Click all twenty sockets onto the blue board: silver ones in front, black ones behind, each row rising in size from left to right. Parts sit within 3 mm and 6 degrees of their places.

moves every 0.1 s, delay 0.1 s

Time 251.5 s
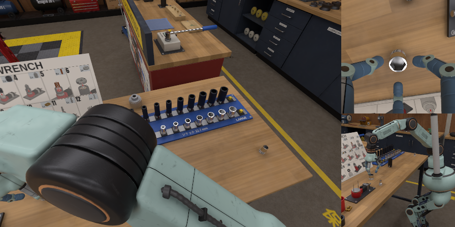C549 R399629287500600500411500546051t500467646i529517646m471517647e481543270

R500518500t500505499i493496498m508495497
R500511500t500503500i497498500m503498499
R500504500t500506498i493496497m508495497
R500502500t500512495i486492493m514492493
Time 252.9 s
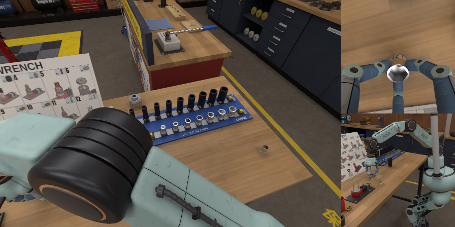C549 R399636287501600500411500546027t500478645i519511645m483510645e479545271

R518476511500500501500m527484482
R532476520
R541481526500498500500m525486483
R544487528500496500500
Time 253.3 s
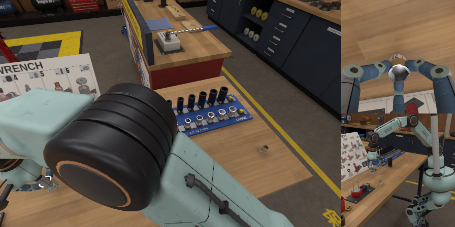C549 R408626293499600500411499545024t500479645i518510645m485510644e487537272

R545492529500495500500m523484484
R545494529500494499500
R545494529500493499500
R545494529500493499500
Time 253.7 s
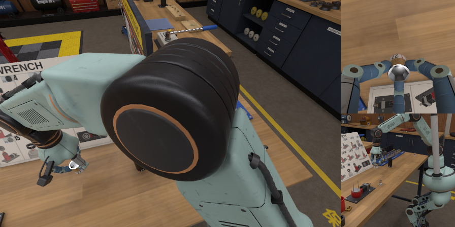C549 R428623306499600500407499538024t500479645i518510645m485511645e501527276

R545495529500493499500t500521489i473485482m524483483
R545495528500493499500
R546495529501493500500
R545494529501493500500
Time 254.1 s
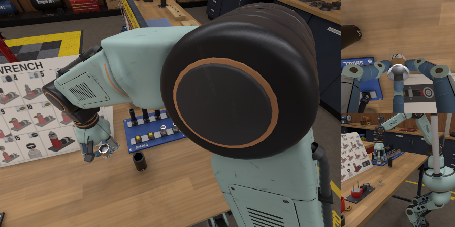C549 R447621318499600500404499527025t500478645i518510645m483510645e514521278

R545494529500493499500
R546495529500493499500
R546495528500493499500
R546495526501493499500
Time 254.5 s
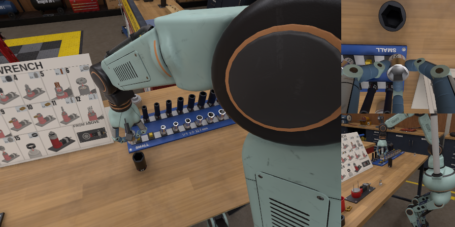C549 R467619331498600500401498517026t500478645i518510645m483509645e525517278

R547495525501493499500
R547495524500493499500
R548494523500493499500
R550494521501493499500
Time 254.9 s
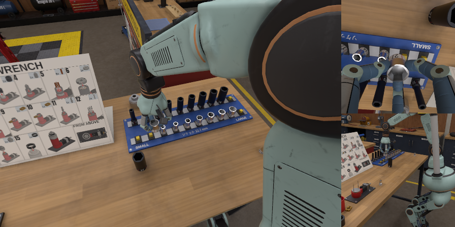C549 R488617341498600499400498506026t500478645i518510645m483509645e532514278

R550495519501493499500
R550495518500493499500
R550495517500493499500
R550495517500493499500
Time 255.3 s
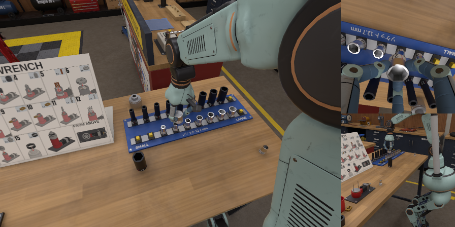C549 R510615350498600499400498495026t500478645i518510645m482509645e538513277

R551495517500493499500
R551495517500493499500
R552495517501493499500
R551495517501493499500
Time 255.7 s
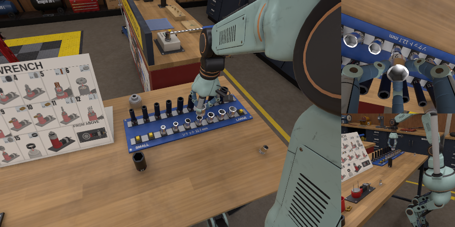C549 R532613357498600499401498485026t500478645i518510645m482509645e542513278

R550494517500493499500
R551495517500493498500
R551496517500495499500
R551497517500497499500
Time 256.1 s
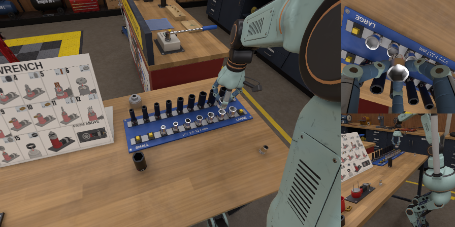C549 R554611364499600499403499474026t500478645i518510645m482509645e547515283

R550503517
R547511516
R535522512
R522530508
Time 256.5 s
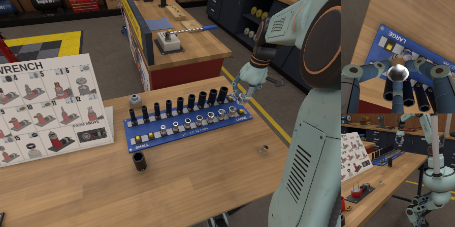C549 R575614371499600499404499473026t500478645i518510645m482509645e553519292

R510528504
R503520502i474484482m527484481
R500509500
hold
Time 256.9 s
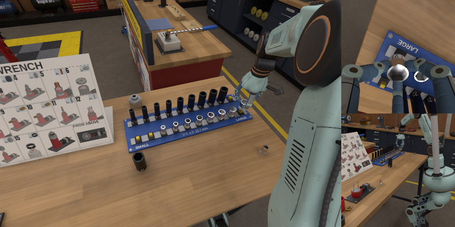C549 R579624373499600499404499473026t500478645i518510645m482509645e557523298

hold
hold
R499501500501499501500
R499503500501498502500
R500503500501498503500
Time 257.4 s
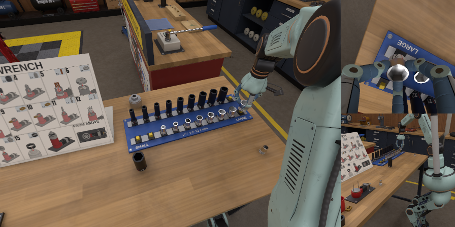C549 R579625372499600500404499472026t500478645i518510645m482509645e557523298

R500503500501498503500
R499504500500499503500
R499505500
R500505500
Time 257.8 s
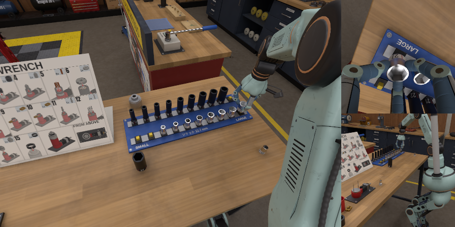C549 R579627373495600501405495470026t500478645i518510645m482509645e558524299

R500506501
R499507501
R499507501
R499508501
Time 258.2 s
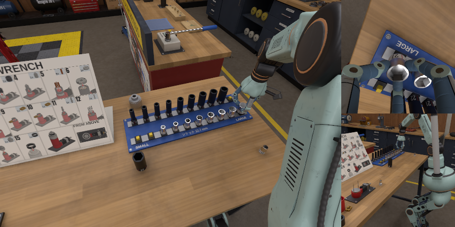C549 R579629372494600500405495470026t500478645i518510645m483509645e558525300

R499510502
R499511502
R499511501
R499512501
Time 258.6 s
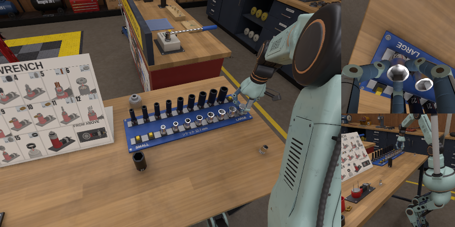C549 R579630373494600500405495470026t500478645i519510644m483509645e558525300

R500500501
R499500502
hold
hold
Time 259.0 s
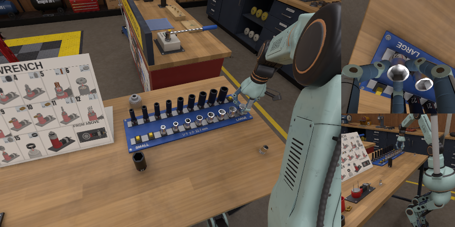C549 R579630372494600500405495470026t500478645i519510644m483510645e558525300

hold
hold
R499499501
R499497501
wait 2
R499493501i472485483m527485482
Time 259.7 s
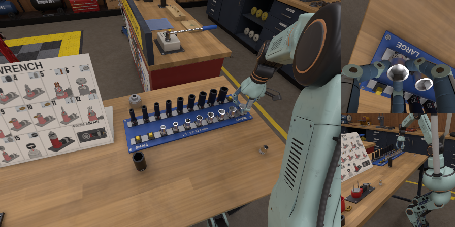C549 R579630372494600500405495470026t500478645i519510644m483509645e558525300

R499489501
R499486501
R499486501
R499491501
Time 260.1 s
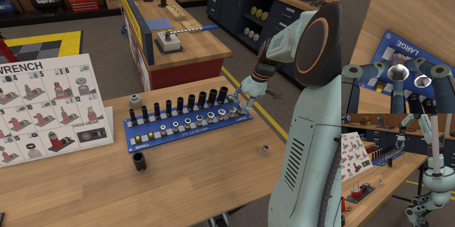C549 R579627372494600500405495470026t500478645i519510645m483510645e558524299

hold
Ri472485481m527484481
hold
hold
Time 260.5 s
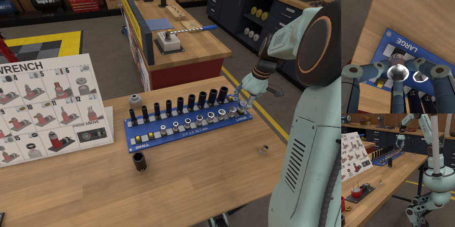C549 R579625373494600500405495470026t500478645i519510645m483510645e558524298

R500502500500501500500
R501504500500502501500
R500505500
R500505500
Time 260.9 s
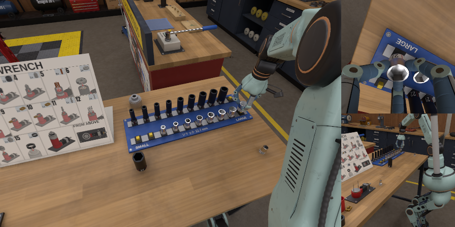C549 R579626373494600501404494471026t500478645i519510645m483510645e558524299

R500505500
R500507500
R499507501
R499507501
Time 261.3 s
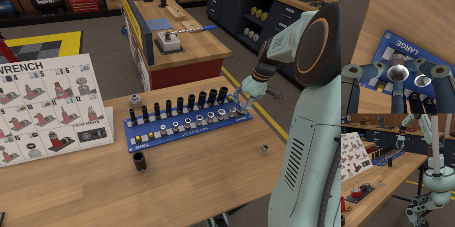C549 R579628373493600500404494472026t500478645i519510644m483509645e558525300

R499508501
R499510501
R499512501
R499512501
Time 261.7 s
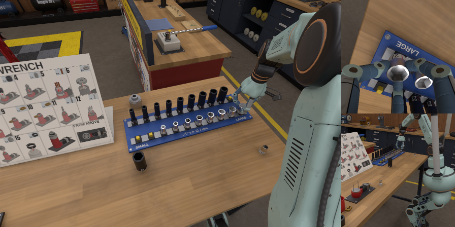C549 R579630373494600501404494472026t500478645i518510644m483509645e558525300

R500500501i473485483
hold
hold
hold
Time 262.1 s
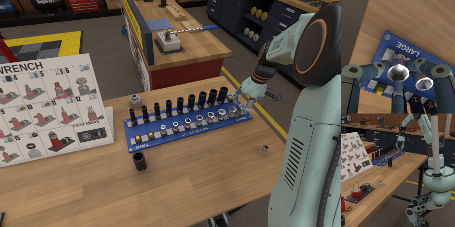C549 R579630372493600500404494472026t500478645i519510644m483510645e558525300

hold
hold
R499499501
R499497501
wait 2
R499493501
R499489501
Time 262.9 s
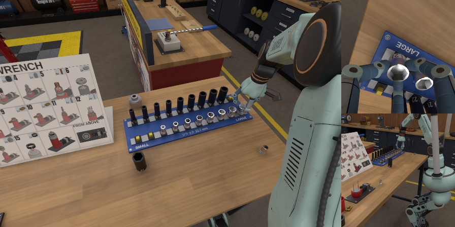C549 R579630372493600500404494472026t500478645i519510645m483510645e558525300

R499486501
R499486501
R499492500
hold
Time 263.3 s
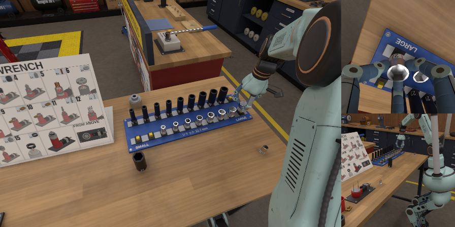C549 R579625373493600501404494472026t500478645i519510645m483510645e558524298

hold
hold
R500501501
R501502501
R501503500501501500500
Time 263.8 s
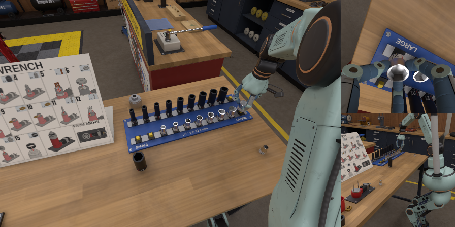C549 R579626373493600501404494472026t500478645i519510645m483510645e558524298

R500503500
R500504500i472485482
R500505500
R500505500
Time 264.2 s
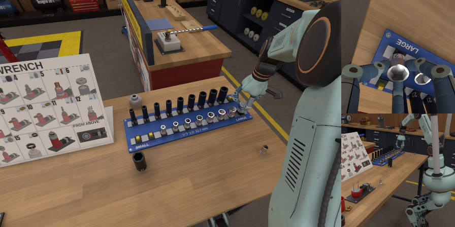C549 R579627373493600501404494472026t500478645i519510644m483510645e558524299

R500507501
R500507501
R500508501
R499509502
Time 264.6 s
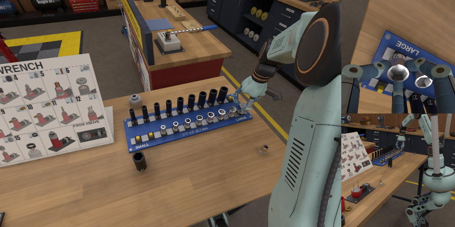C549 R579629373493600501404494472026t500478645i519510644m483510645e558525299

R499510502
R500511502
R500511501
R499513502
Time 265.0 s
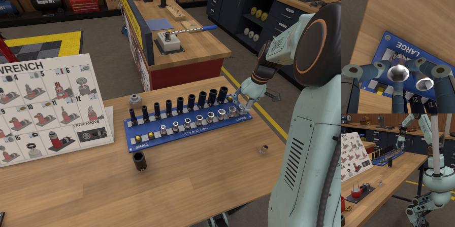C549 R579630373494600501404494472026t500478645i519510644m483510645e558525300

R500500502
hold
hold
hold
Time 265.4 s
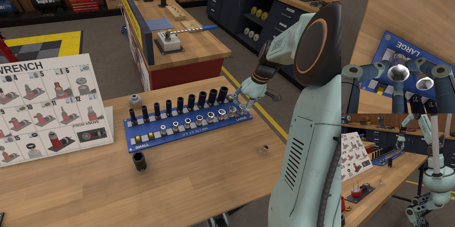C549 R579630372493600501404494472026t500478645i519510644m484510645e558525300

hold
hold
R499499501
R499498501
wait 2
R500493501
R500489501
R499487501
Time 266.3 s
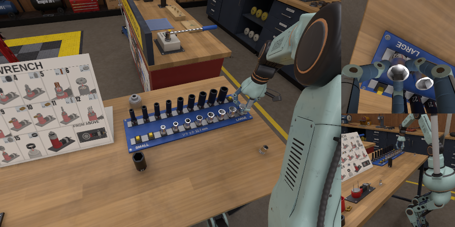C549 R579630372493600501404494472026t500478645i519510644m483510645e558525299

R499486501
R500492501
hold
hold
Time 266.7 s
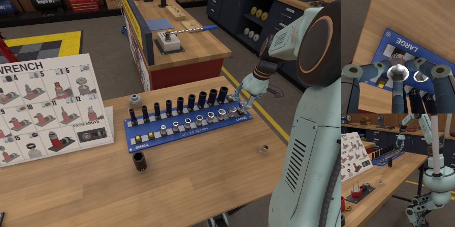C549 R579625373493600502404494472026t500478645i519510644m483510645e558523298

hold
hold
R499502500
R498504500500499499500
R499505500
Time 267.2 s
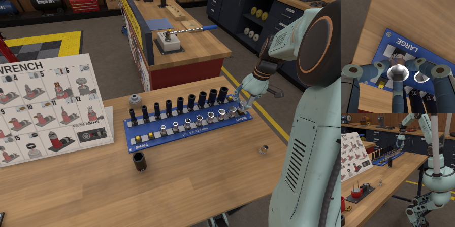C549 R579626373493600502404494472026t500478645i519510644m483510645e558524298

R500505500
R500505500501500500500
R500506500
R499507501
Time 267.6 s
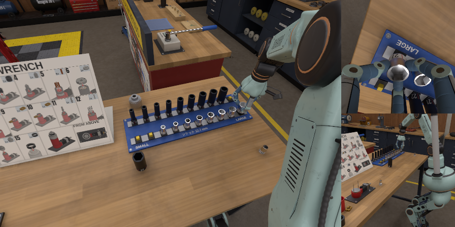C549 R579628373494600502404495471026t500478645i519510644m483510645e558524299

R499508501
R499508501
R499510502
R499511502
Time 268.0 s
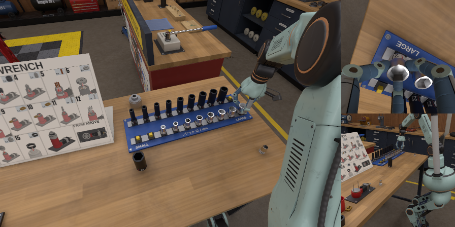C549 R579629373495600502404495471026t500478645i519510644m483510645e558524299

R499510502
R499500501500500500500
hold
hold
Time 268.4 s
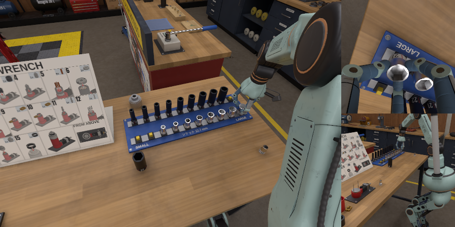C549 R579630372495600501404495471026t500478645i519510644m483509645e558525299

hold
hold
hold
R499499502
R498497502
hold
hold
R500499500500500500500
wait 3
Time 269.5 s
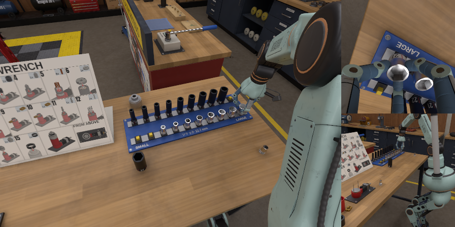C549 R579630372495600501404495471026t500478645i519510644m483510645e558525299

R499498501t500519491i476487486m523487485
R498496502500500499500t500508497i489494495m510494495
R498489502500500498500t500499500i500501500m499500500
R499481500500501498500t500498500i502502500m498501500
R502478491500506498500t500496500i503502500m496502500
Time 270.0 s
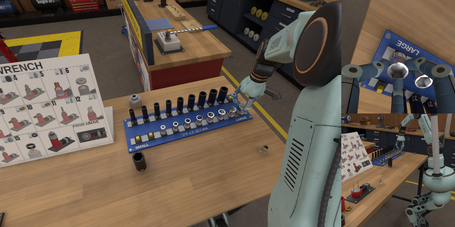C549 R578628373496600501404497472030t500476646i521511645m482510646e557524299

R504482481500511498500t500494500i505503500m492505500
R505491474499515499500i505503501m492505501
R506498471499517499500i504503501
R506502471499517499500t500499501
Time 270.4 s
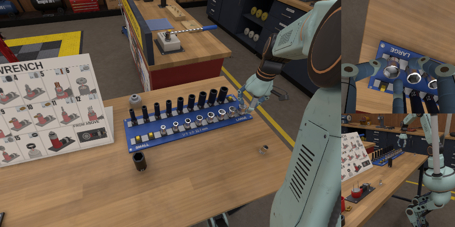C549 R580621364499600501401499489042t500470646i525514645m476514646e556519291

R506504471499517500500t500499501
R506505470499518500500
R506505471500517500500
R506505471500517500500
